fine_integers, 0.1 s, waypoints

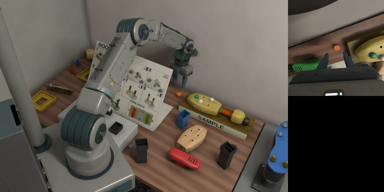R 634 286 93, -1 0 -100, 24 -97 0, 48. Base. Camera -78 -620 1059, 36 64 -68, 87 -49 1
63437,28571,9322,-31188,-3750,108,4781,0,0,0

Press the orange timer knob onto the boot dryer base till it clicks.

63246,28462,6674,-31186,-3694,43,4781,37,1,-1
